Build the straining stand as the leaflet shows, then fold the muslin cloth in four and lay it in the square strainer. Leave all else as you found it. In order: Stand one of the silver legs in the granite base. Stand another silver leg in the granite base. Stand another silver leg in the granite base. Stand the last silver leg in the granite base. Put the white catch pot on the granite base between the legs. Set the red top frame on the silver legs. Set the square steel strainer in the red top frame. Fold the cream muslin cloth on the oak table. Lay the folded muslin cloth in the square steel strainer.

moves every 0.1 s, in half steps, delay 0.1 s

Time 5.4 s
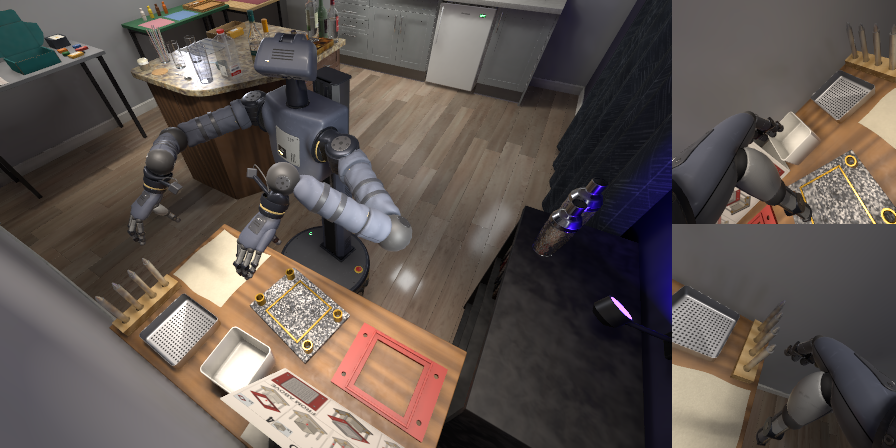C549 R364680398500600500432500427096t515488623i521606624m504606625r487607622l472604602e352659487 L453660358500600500568500573096t515512623i521394624m504394625r488393622l472396602e539654370

hold
B500500503
B501500510
B502500521
L502500499 B503500532
R503500497 B503500541
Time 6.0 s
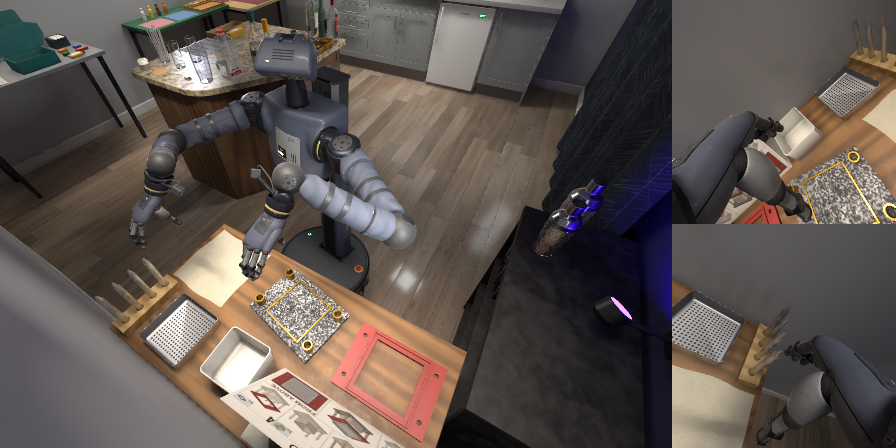C549 R367680393500600500435500424096t515488623i521606624m504606625r487607622l472604602e352659484 L458660357500600500565500576096t515512623i521394624m504394625r488393622l472396602e542654372

L504500499 B504500550
B505500558
R502500499 B505500565
R503500497 B506500570
L503500500 B506500575
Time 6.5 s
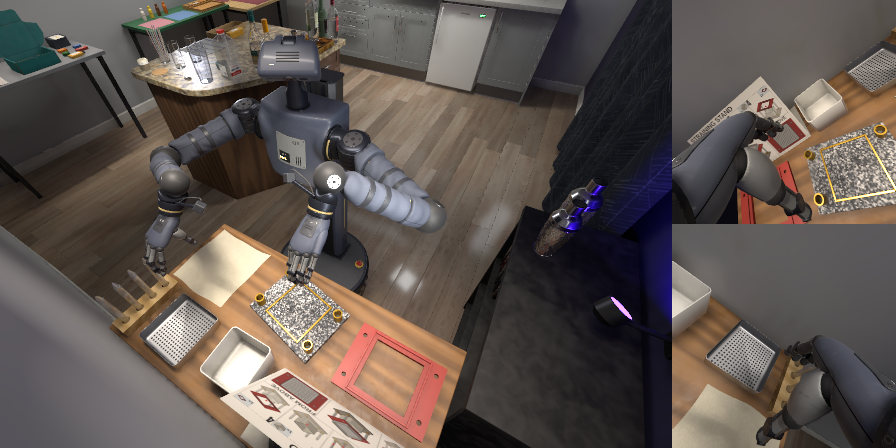C549 R390681370500600500452500412096t515488623i521606624m504606625r487607622l472604602e356659458 L486660354500600500548500588096t515512623i521394624m504394625r488393622l472396602e564654384

B507501579
B507501582
B507501583
B506501582
B506501580
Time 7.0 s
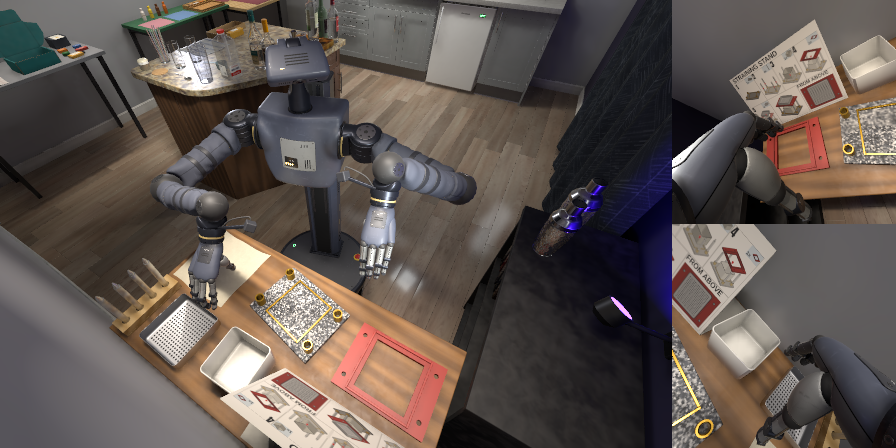C549 R430681347500600500479500402096t515488623i521606624m504606625r487607622l472604602e371659421 L527660360500600500520500598096t515512623i521394624m504394625r488393622l472396602e591654411

B507501576
B506501572
B506500566
B505500559
B504500551
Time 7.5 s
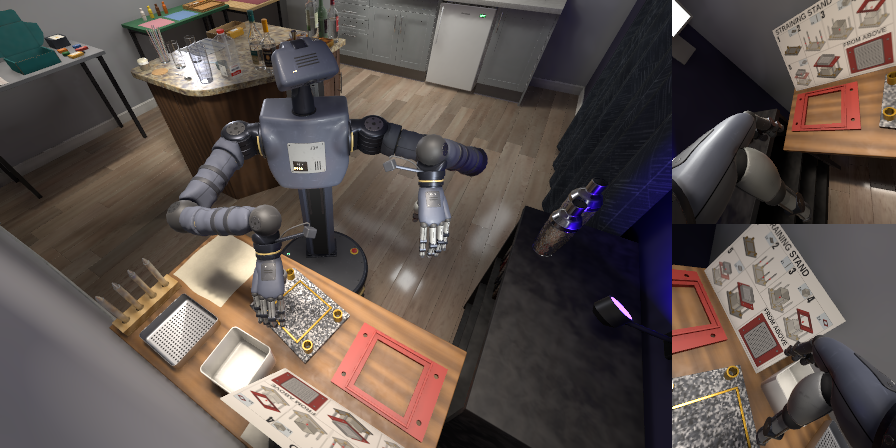C549 R470680336500600500506500400096t515488623i521606624m504606625r487607622l472604602e395659392 L560660375500600500494500600096t515512623i521394624m504394625r487393622l472396602e609654443

R497500500 L497500500 B503500543
B503500534
B502500524
R497500500 B501500513
R494500499 L496498498
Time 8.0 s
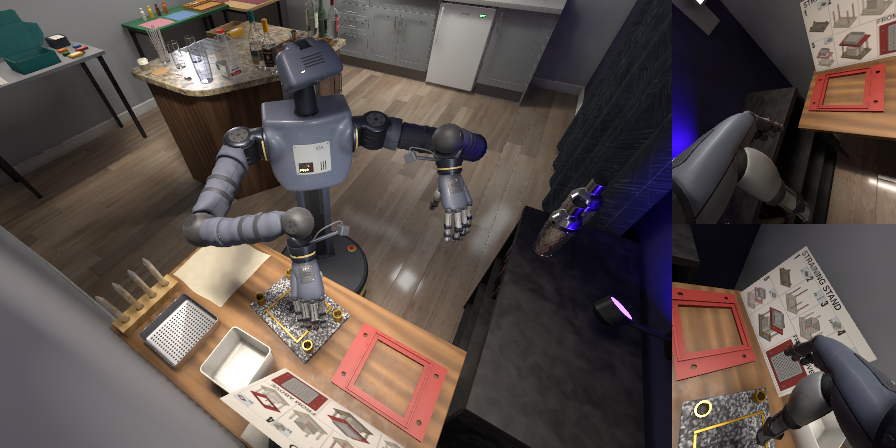C549 R490681335500600500519500402096t515488623i521606624m504606625r487607622l472604602e410659379 L574660385500600500481500598096t515512623i521394624m504394625r487393622l472396602e614654461

hold
hold
hold
R501498502
hold
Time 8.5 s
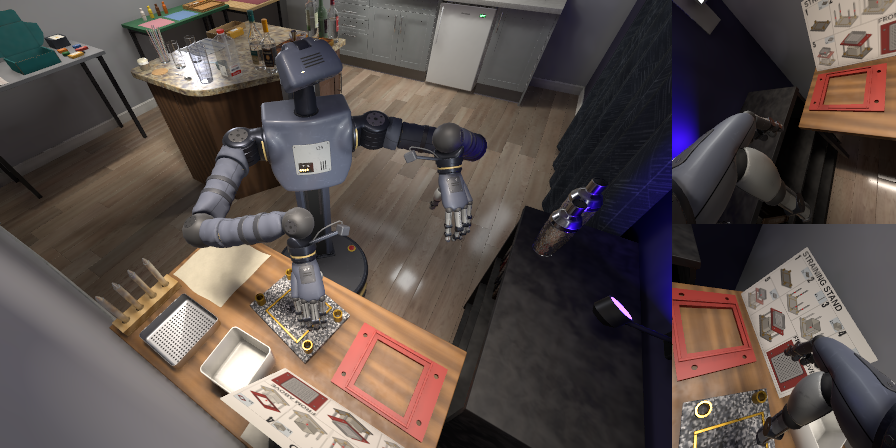C549 R490681335500600500519500402096t515488623i521606624m504606625r487607622l472604602e410659379 L574660385500600500480500598096t515512623i521394624m504394625r487393622l472396602e614654461

hold
hold
R483500501500496500500t500507501i500493501m500492500r500493500l500495503
R464500504498494501500t500512501i500488501m500488500r500488500l500491505
R434500505497488503500t500512501i500487501m500488500r500488500l500491504
R413500507497484503500t500512500i500489500m500488500r500488500l501490504
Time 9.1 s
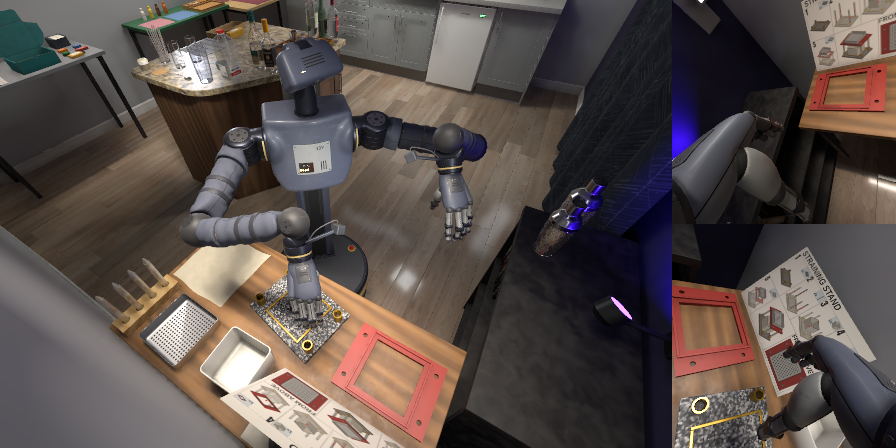C549 R486680336500600500522500402089t515495624i521598626m504599625r488600622l472600605e407659379 L574660385500600500481500598096t515512623i521394624m504394625r487393622l472396602e614654461

R397502510498482504500t500512500i500489500m500488500r500488500l501492503
R391502509498480504500t500512500i500489500m500488500r500488500l500487502
R391500509497480505500t500512500i500489500m500488500r500488500l500486501e397496554
R391500509497480505500t500511500i500489500m500488500r500489500
R390500510497480505500t500503500i500498500m500499500r500494500
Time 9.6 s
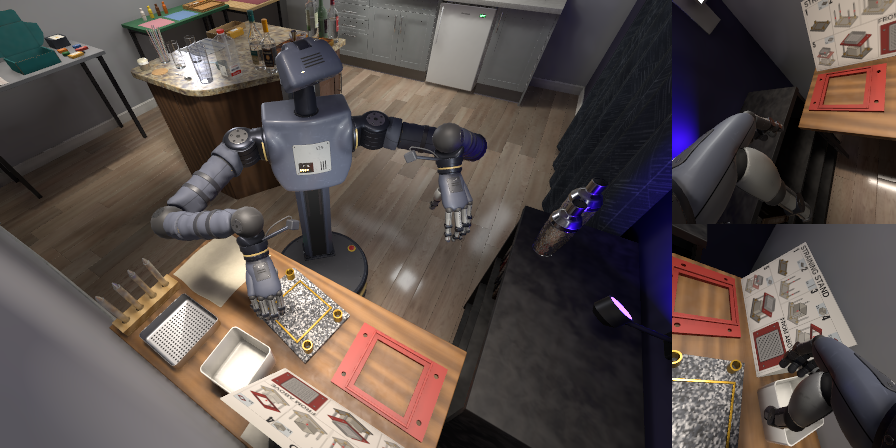C549 R460681338496600496538498407052t515513624i521580626m504580625r488581622l472581610e381661390 L574660385500600500481500598096t515512623i521394624m504394625r488393622l472396602e614654461

R388502509498480504500t501515498i500492499m500496499r500496500l500497500
R388500509497480503500t500503500i500497500m500497500
R390500510497480503500t500504499i500495499m500497499
R390500510497480505500t499496500i500501500m500499500
R390502507497480505500t500498500
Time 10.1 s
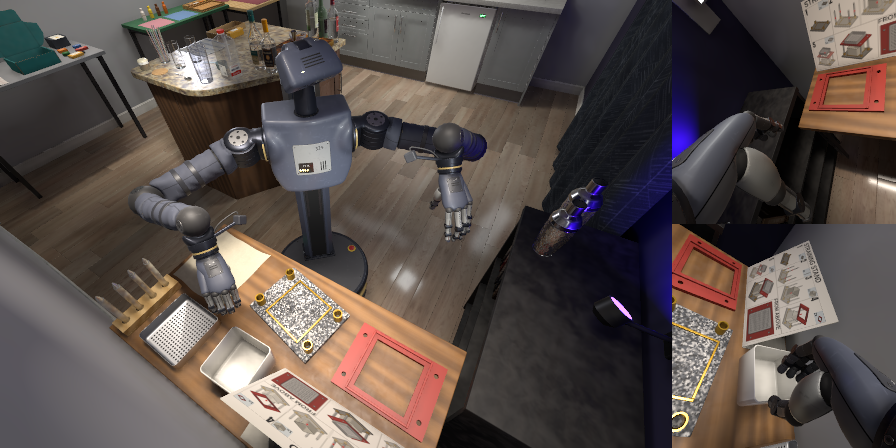C549 R430681340494599492554496416033t515524624i521571625m504573625r488573622l472575610e358658410 L574660385500600500481500598096t515512623i521394624m504394625r487393622l472396602e614654461

R390502507497478505500t500498501
R390502510498478504500
R390500510497480505500
R388500509497480505500
R388500509497480505500
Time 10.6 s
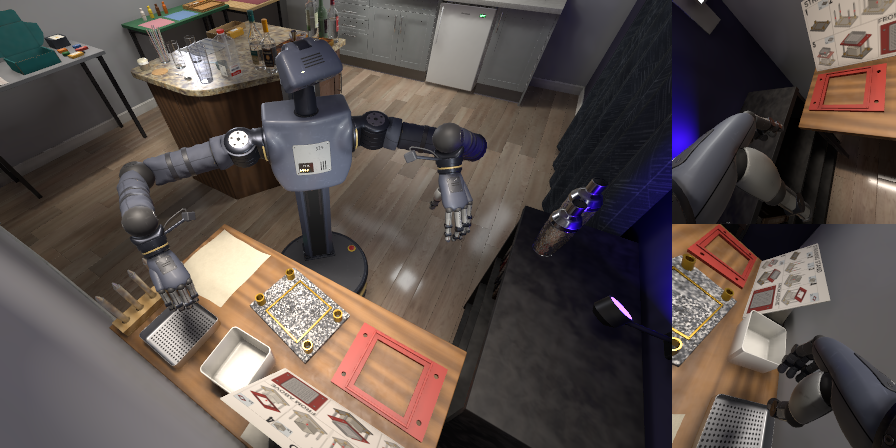C549 R401681343492599487569497428036t515521625i521572625m504573625r488573622l472575610e347652431 L574660385500600500481500598096t515512623i521394624m504394625r488393622l472396602e614654461

R390502507495480504500
R391502509497478505500
R390502510497478505500
R390502510497480505500
R390502510497480505500
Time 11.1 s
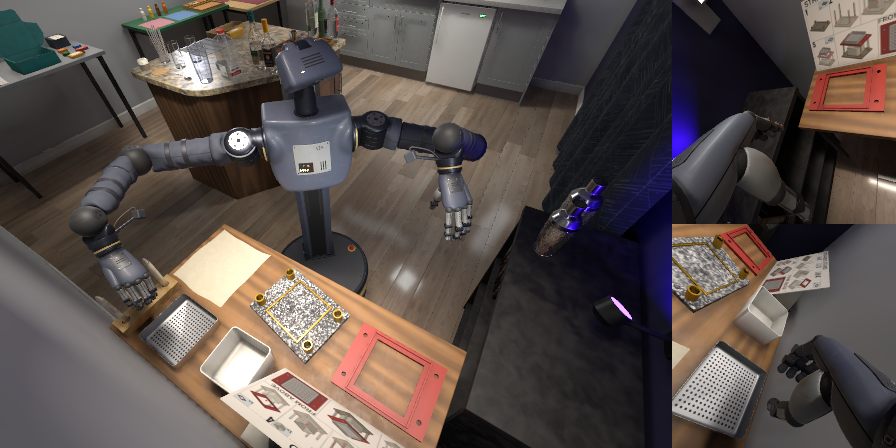C549 R371681345491598482582497443036t515521625i521572625m504573625r488573622l472575610e343646442 L574660385500600500481500598096t515512623i521394624m504394625r488393622l472396602e614654461

R390502510497478505500
R393502508497478505500
R400502507497482505500
R414502506498484504500
R441510504500488503500
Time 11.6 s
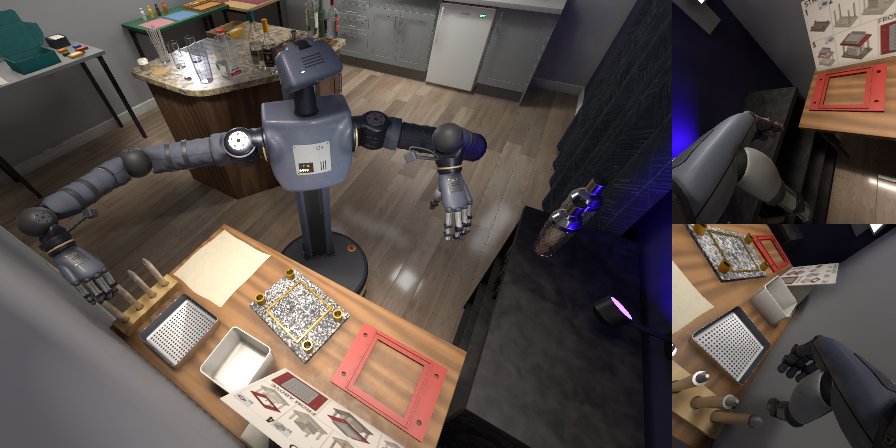C549 R342682347491597477591498458036t515521625i521572625m504573625r488573622l472575610e344648439 L574660385500600500481500598096t515512623i521394624m504394625r487393622l472396602e614654461

R470518501500494503500
R488514502
hold
hold
hold
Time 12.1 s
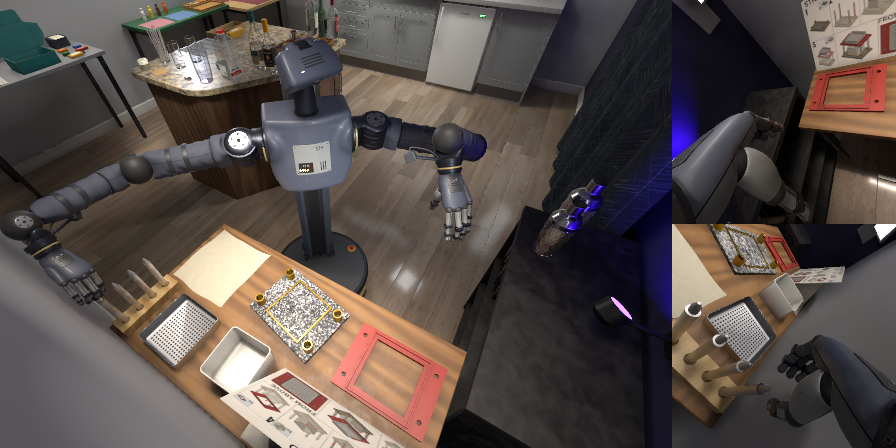C549 R334684348491597476593500464036t515521625i521572625m504573625r488573622l472575610e345650435 L574660385500600500481500598096t515512623i521394624m504394625r488393622l472396602e614654461

R499512498
R497526497
R497540500
R500550500
R500550500
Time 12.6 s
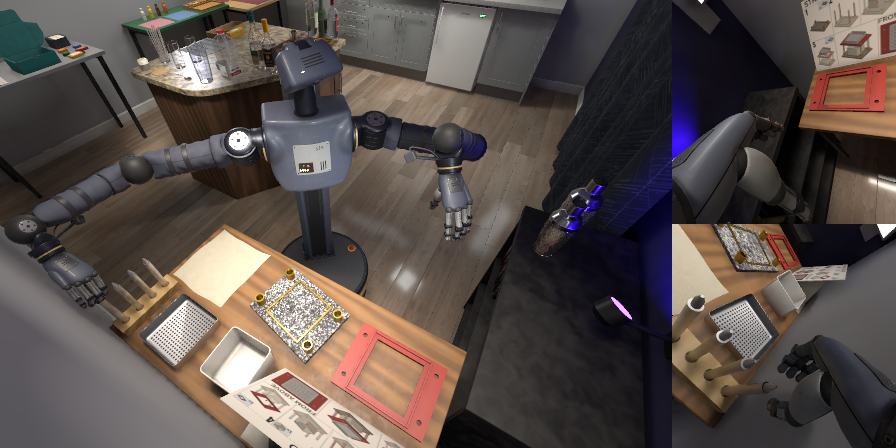C549 R333689347491597476593500464036t515521625i521572625m504573625r488573622l472575610e345650435 L574660385500600500481500598096t515512623i521394624m504394625r488393622l472396602e614654461

R500544500
R500532500
R500520500
R500508500
hold
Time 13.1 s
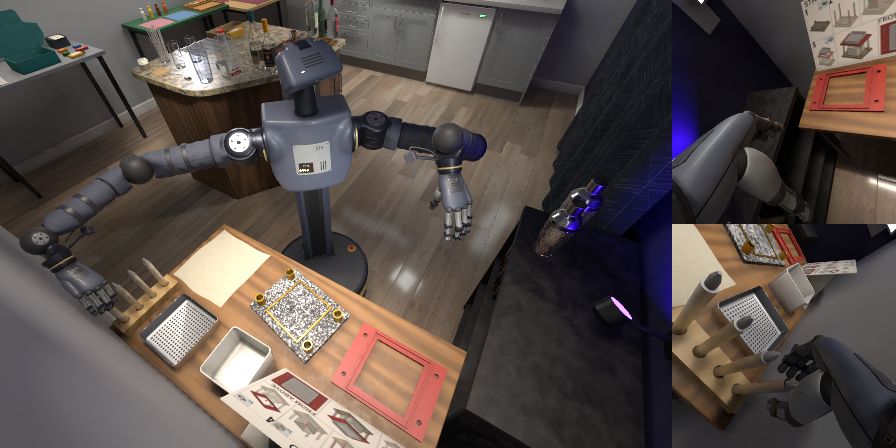C549 R333699347491597476593500463036t515521625i521572625m504573625r488573622l472575610e345651436 L574660385500600500481500598096t515512623i521394624m504394625r488393622l472396602e614654461

hold
Rt500505500i500496500m500497500r500495500l500497500
Rt500506500m500496500l500496500
Ri500496500m500496500r500495500
Rt500505500i500496500m500496500r500495500l500495500
Rt500505500i500496500m500496500r500495500l500495500
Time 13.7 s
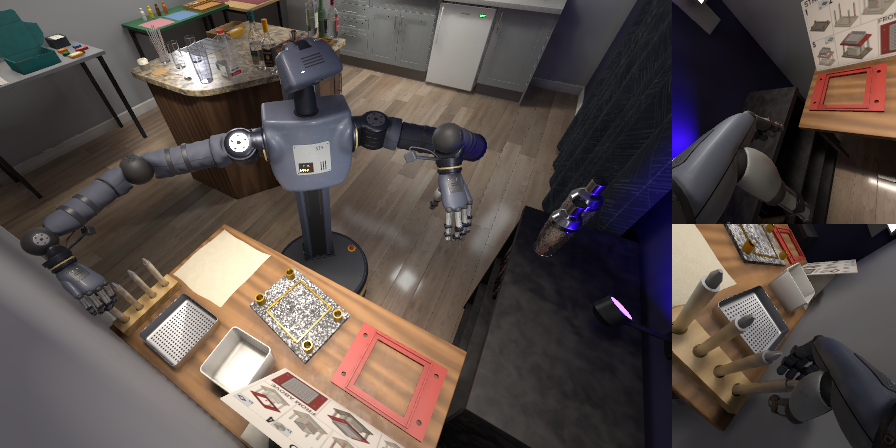C549 R333700347491597476593500464027t515526625i521568625m504569625r488568622l472571610e345651436 L574660385500600500481500598096t515512623i521394624m504394625r487393622l472396602e614654461

Rt500505500i500496500m500496500r500495500l500495500
Rt500505500i500495500m500496500r500495500l500494500
Rt500505500i500496500m500496500r500495500l500494500
Rt500505500i500495500m500496500r500495500l500494500
Rt500500499i500500499m500496501r500494500l500494500
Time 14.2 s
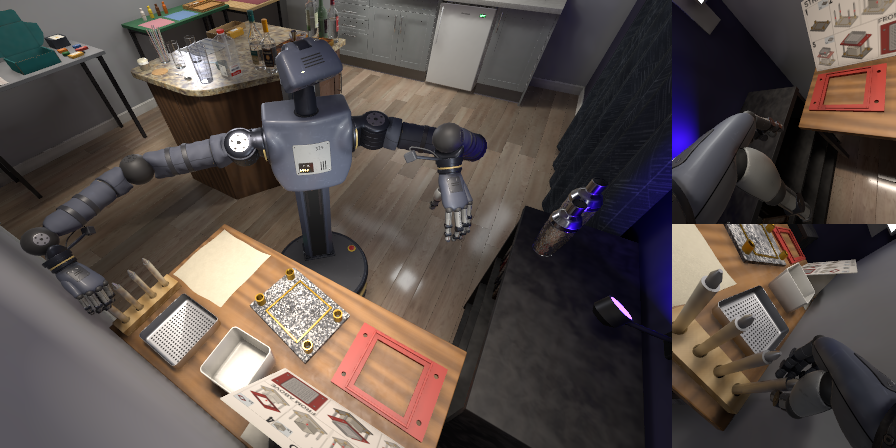C549 R333700347491597476593500464015t515533625i521562625m504563625r488560622l472563610e345651436 L574660385500600500481500598096t515512623i521394624m504394625r487393622l472396602e614654461

Rt500499499i500500499m500496500r500494500l500494500
Ri500501500m500495500r500494500l501494500
Rt500502500m500499500r500501500l501498500
R501500502t500507499i500499500l500503499
Rm500500499
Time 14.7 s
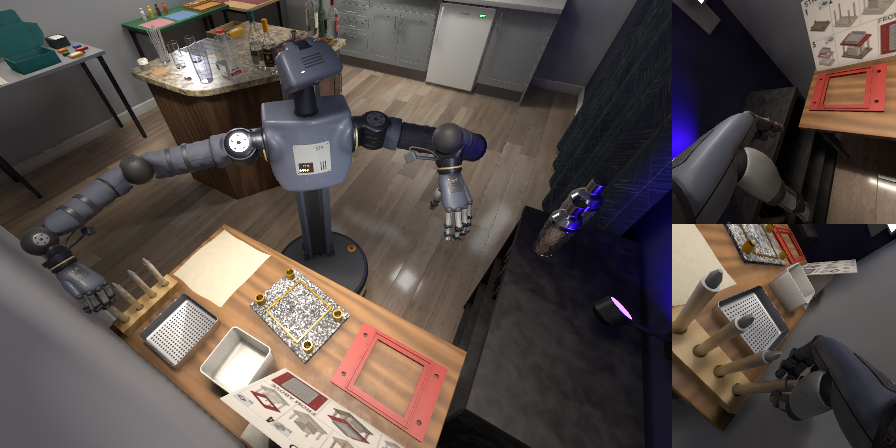C549 R333700347491597476593500464014t515532624i521563625m504558626r488553622l473554610e345651436 L574660385500600500481500598096t515512623i521394624m504394625r488393622l472396602e614654461

Ri500497500m500497499r500500499l500502500
R500498500i500497499r500499500
R500484500t500505499i500496499m500496499l500499500
R500466500t500506498
R506446501
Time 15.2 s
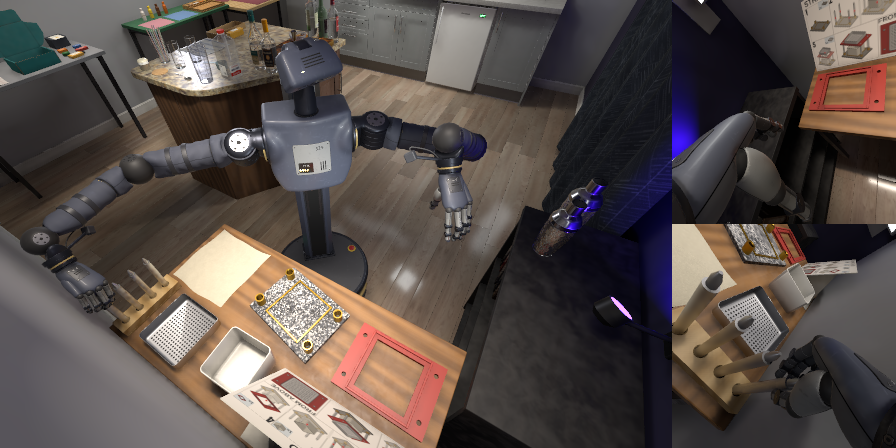C549 R333698347491597476593500463011t515534625i521562625m504559626r488555622l472557609e345650436 L574660385500600500481500598096t515512623i521394624m504394625r487393622l472396602e614654461

R514438501t500507498
R534444501t500508498i499496499
R558458502500498500500i499495499m500496498
R582466503500496500500
R597464501
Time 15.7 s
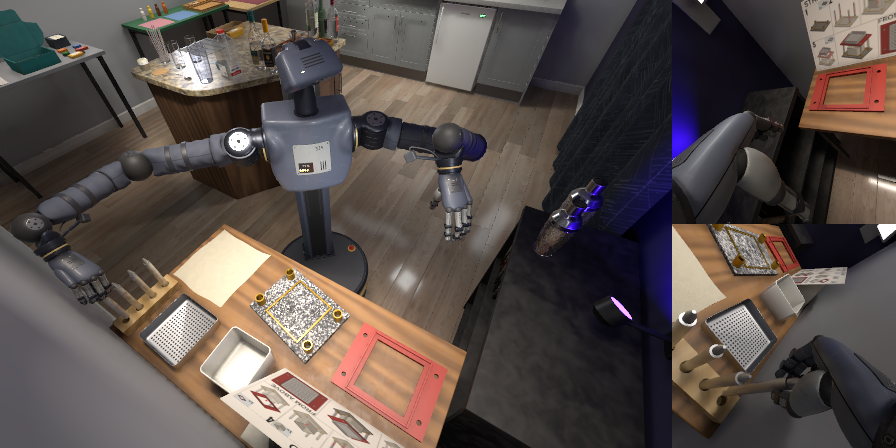C549 R340685347491597476593500464011t515535624i521562626m504559626r488555622l472557609e344648438 L574660385500600500481500598096t515512623i521394624m504394625r488393622l472396602e614654461

R604462500500498500500
R605462502500496500500
R605464502
R605464502499496498500
R607468501
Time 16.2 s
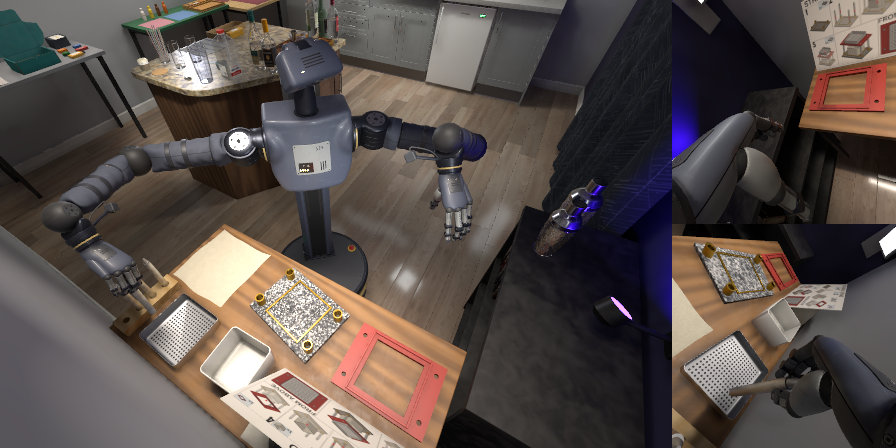C549 R367676348491597476594501467011t515535624i521562626m503558626r488555622l472557609e344646440 L574660385500600500481500598096t515512623i521394624m504394625r488393622l472396602e614654461

R607474501500496500500
R608484499e512512461 Le502500499
R609490501500496500500e513512459
R611494502e516512453
R611498502500496497500
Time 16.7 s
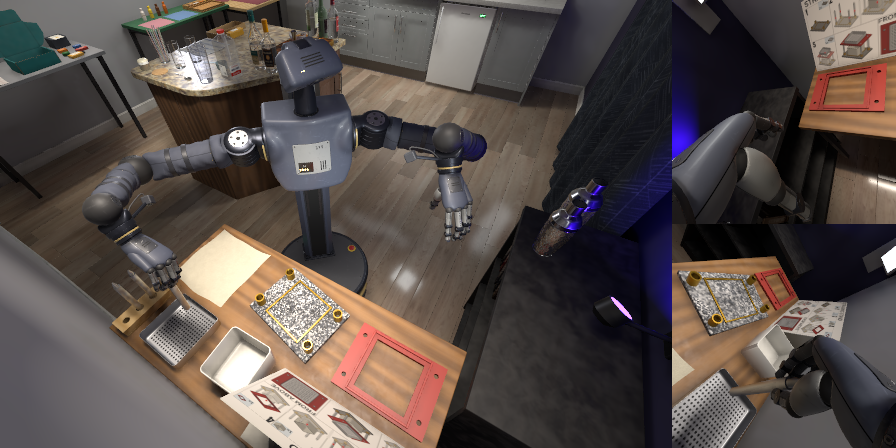C549 R396670348491596475595501470011t515535624i521562626m503558626r488555622l472557609e346650431 L574660385500600500480500598096t515512623i521394624m504394625r487393622l472396602e614654461

R609498501
R609500501500496500500
R609500501
R611500502499496498500
R611500502e549510434
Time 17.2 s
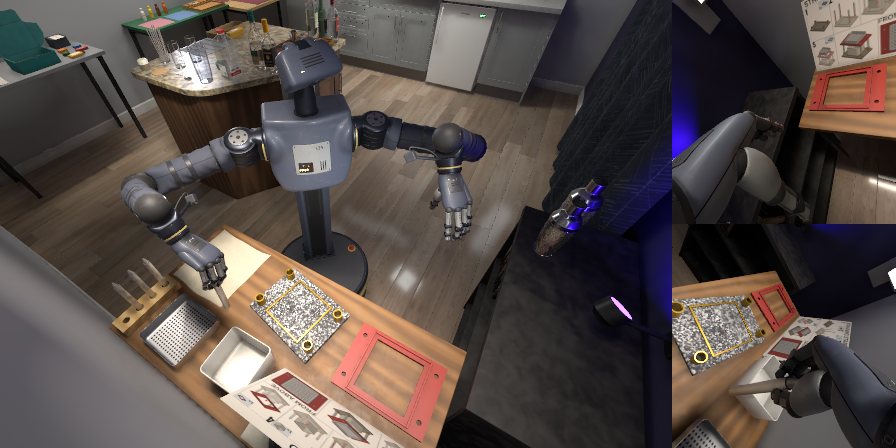C549 R425670348492597475596501472011t515535624i521562626m503558626r488555622l472557609e355655415 L574660385500600500481500598096t515512623i521394624m504394625r488393622l472396602e614654461

R611500502500496500500t499508497i500495498e560506431
R609502501e565504431
R609510501500498500500e567508437
R608516502499498498500e571508442
R608520502499496498500e569506449
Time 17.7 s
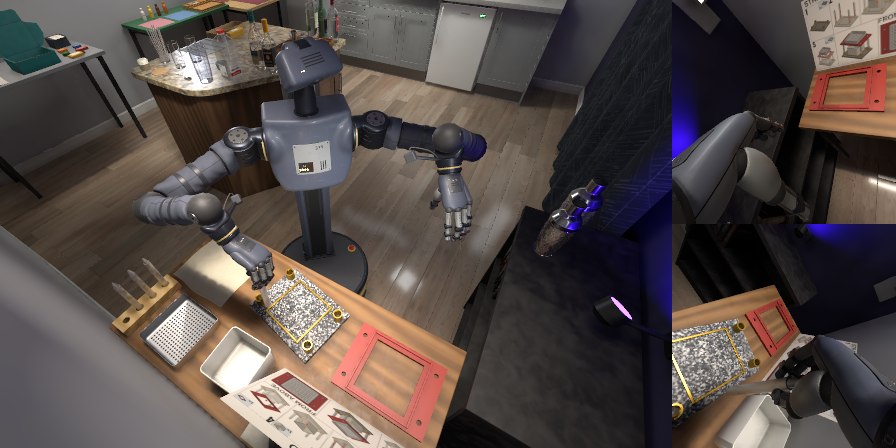C549 R455671349493597475597501475011t515535624i521562625m503558626r488555622l472557609e371657397 L574660385500600500481500598096t515512623i521394624m504394625r488393622l472396602e614654461

R606524503e574508452
R607522501500496500500
R607524501
R605524502499496498500
R598522503
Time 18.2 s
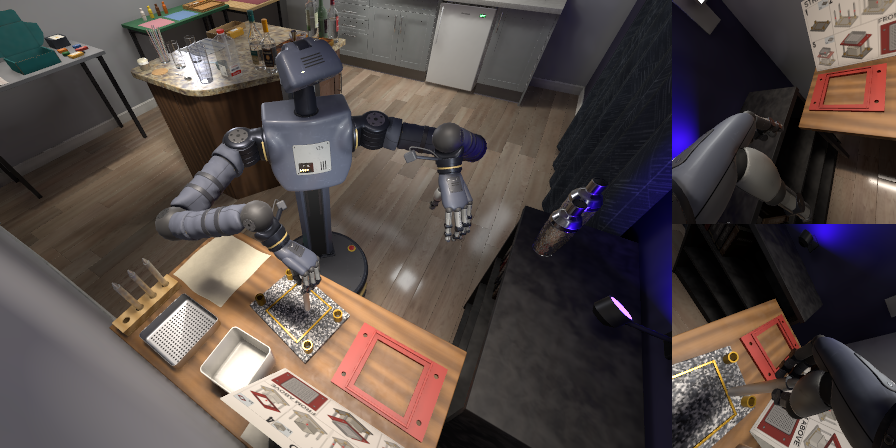C549 R483677349493597475597501478011t514535624i521562625m503558626r488555622l472557609e392659384 L574660385500600500481500598096t515512623i521394624m504394625r488393622l472396602e614654461

R585522503499498498500
R559524503
R533528502500498500500
R513528500
R503522500
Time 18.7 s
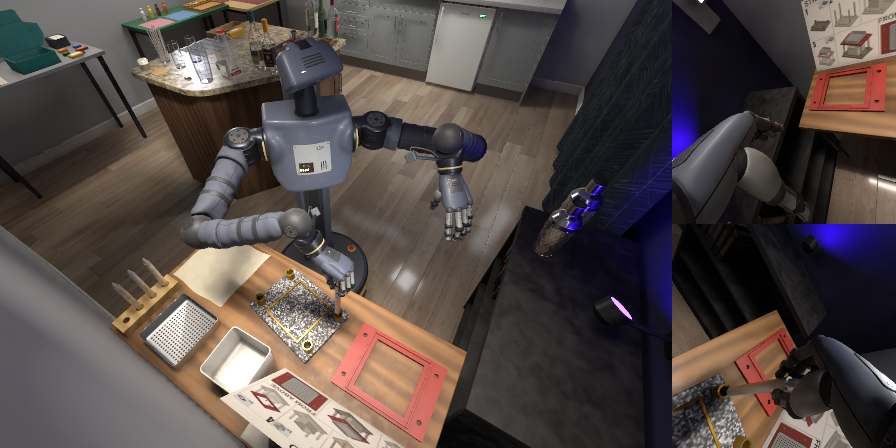C549 R503684349494597475598501480011t514535624i521562625m503558626r488555622l472557609e408662379 L574660385500600500481500598096t515512623i521394624m504394625r488393622l472396602e614654461

R498514501499500498500
hold
hold
hold
hold
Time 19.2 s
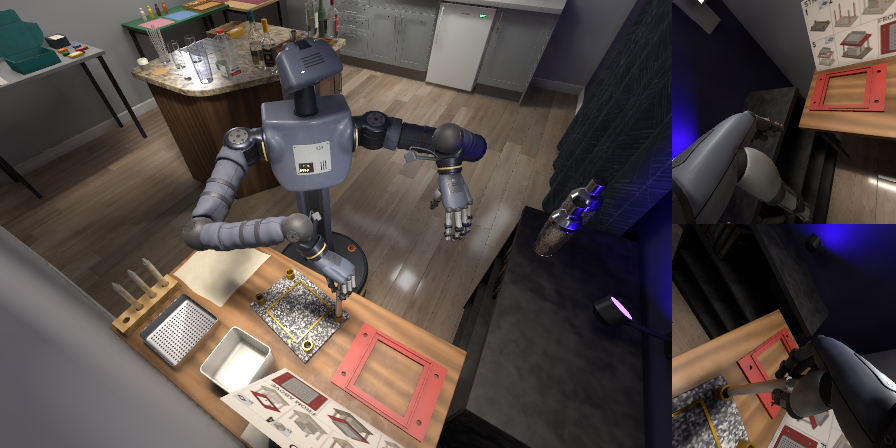C549 R503688349495597474598500480011t514535624i521562625m503558626r488555622l472557609e407664380 L574660385500600500481500598096t515512623i521394624m504394625r487393622l472396602e614654461

R495504504
R495510507
R497514505
R497512503
R498508501
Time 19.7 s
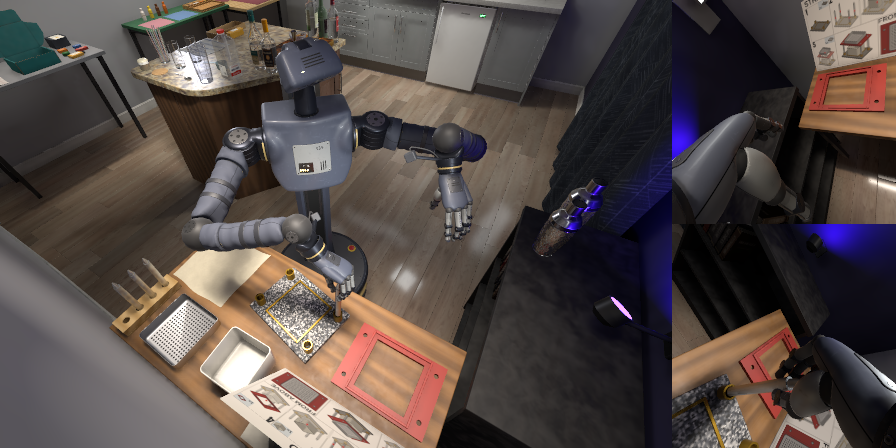C549 R502690350495597474598500480011t514535624i521562625m503558626r488555622l472557609e406665380 L574660385500600500481500598096t515512623i521394624m504394625r488393622l472396602e614654461

hold
R500500500
hold
R500500500
R498506501
R497514500
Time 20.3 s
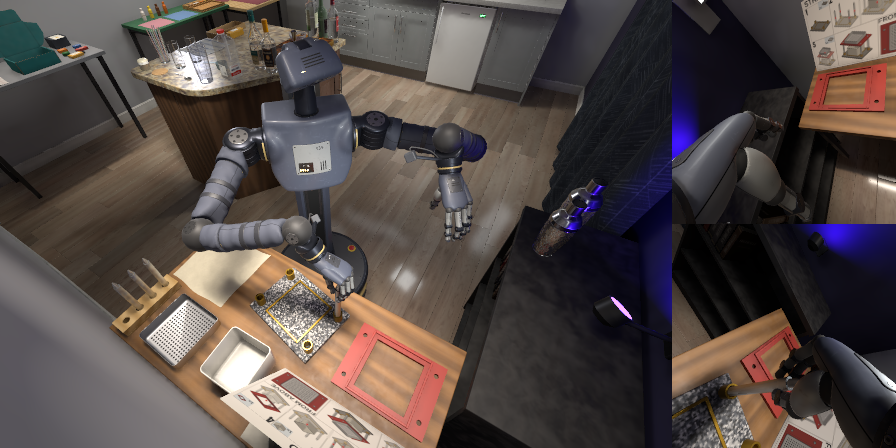C549 R502691350495597474598500480011t514535624i521562625m503558626r488555622l472557609e406666381 L574660385500600500481500598096t515512623i521394624m504394625r488393622l472396602e614654461

R496522498
R496524498
R494520499
R497514500
hold
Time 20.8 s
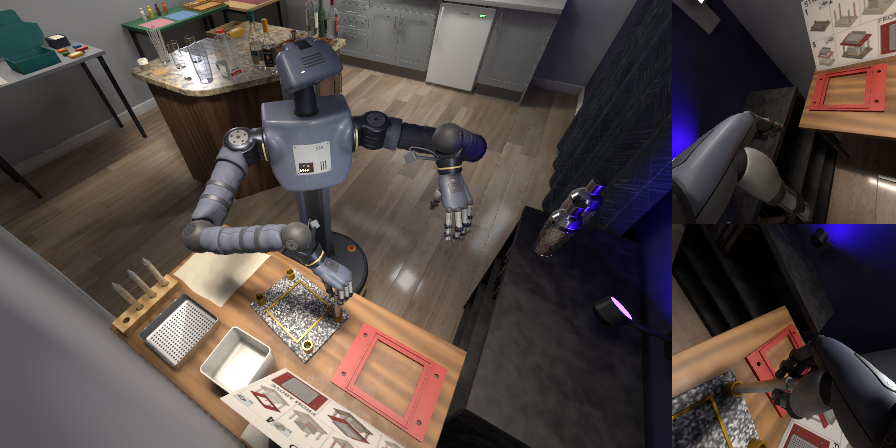C549 R501697350495597474598500480011t514534624i521562625m503558626r488555622l472557609e405669382 L574660385500600500481500598096t515512623i521394624m504394625r487393622l472396602e614654461

R500500500
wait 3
R498500501t500506499i500497499m501497499
Rt500502500i500499500m500499500
Rt500499500i500501500m500501500r500501500l500501500
Rt500498500i500502500m500502500r500503500l500503500
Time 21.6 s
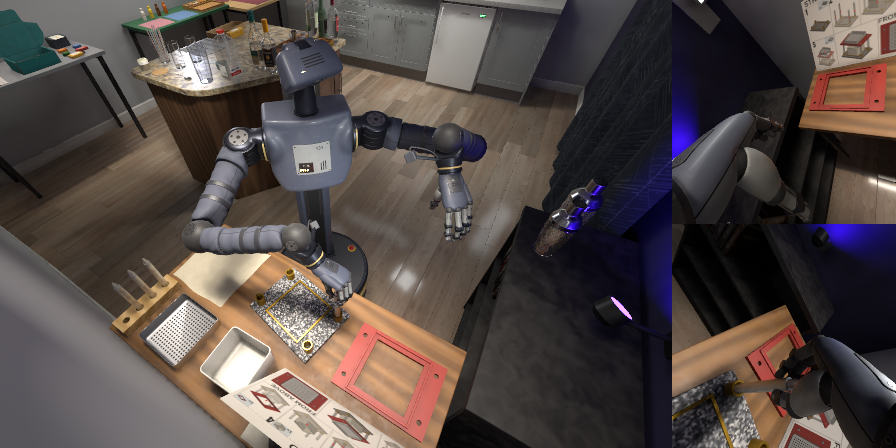C549 R501697350495597474598500480012t514534625i521562625m504559626r488555622l472557609e405669382 L574660385500600500481500598096t515512623i521394624m504394625r487393622l472396602e614654461

Rt500497500i500503500m500503500r500504500l500504500
Rt500496500i500505500m500504500r500505500l500505500
Rt500490500i500510500m500512500r500514500l499514500
Ri500507500l499513500
Rt501493500r500510500l500510500
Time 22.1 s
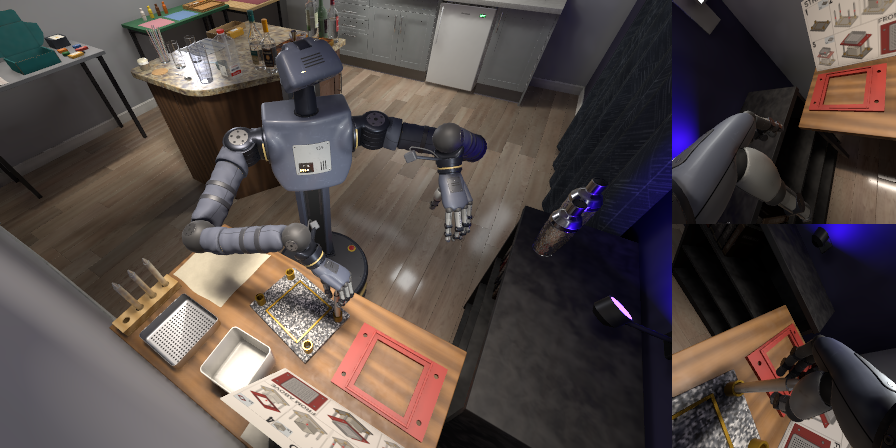C549 R501697350495597474598500480024t514528625i521568625m503565626r488562622l472564609e405669382 L574660385500600500481500598096t515512623i521394624m504394625r488393622l472396602e614654461

Rm500502499r500505500l501504500
hold
hold
R500496500
R500482500
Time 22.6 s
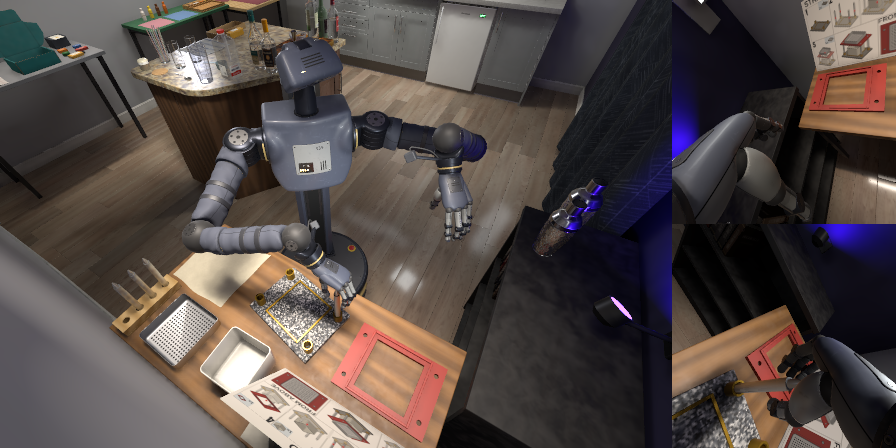C549 R501697350495597474598500480036t515521625i521572625m504572625r487573622l472574609e405669382 L574660385500600500481500598096t515512623i521394624m504394625r488393622l472396602e614654461

R500464500
R500442500e505464491
R500428500
R497426500
R493436501503502500500
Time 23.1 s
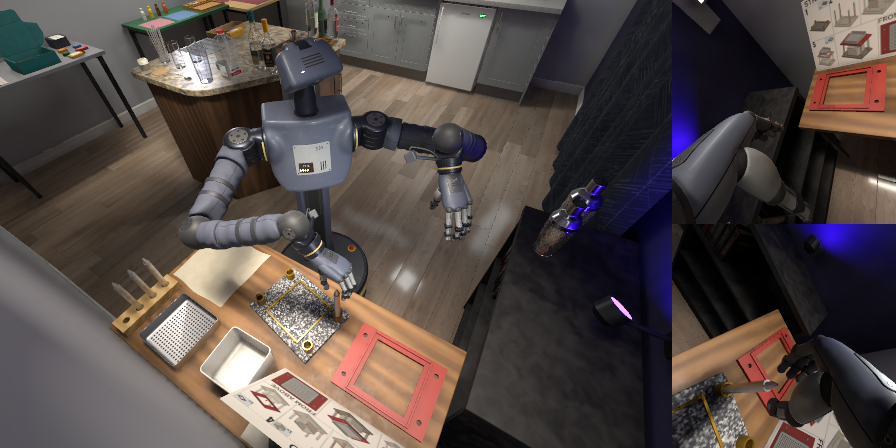C549 R501684350495596474598500480036t515521625i521572625m504572625r487573622l472575609e406663380 L574660385500600500481500598096t515512623i521394624m504394625r488393622l472396602e614654461

R470452501504504499500
R444470502504506499500
R414484503504506499500
R396494505504506499500
R389500506504506499500
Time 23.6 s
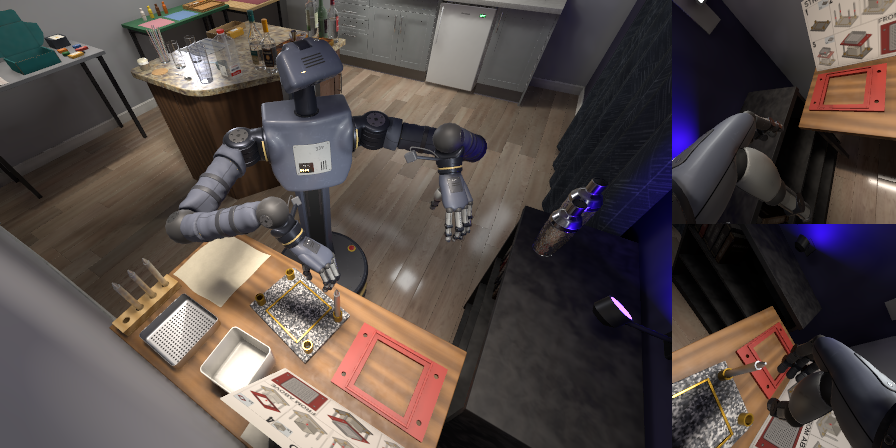C549 R487675350494597478597500476036t515521625i521572625m504572625r487573622l472575609e398658382 L574660385500600500481500598096t515512623i521394624m504394625r488393622l472396602e614654461

R389500506504506499500e407500548
R390500505507506499500e411494552
R390500505507506499500
R389502506506508501500
R387500504504508499500
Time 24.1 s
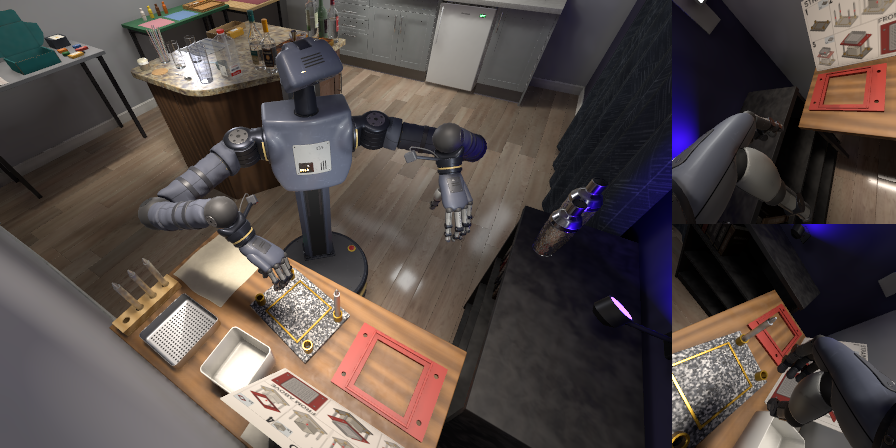C549 R458675352495598482595500470036t515521625i521572625m504572625r487573622l472575609e373659395 L574660385500600500481500598096t515512623i521394624m504394625r488393622l472396602e614654461

R387502504504506499500
R389504503506506498500
R390506505506508498500
R390506505504508499500
R389506506504506499500
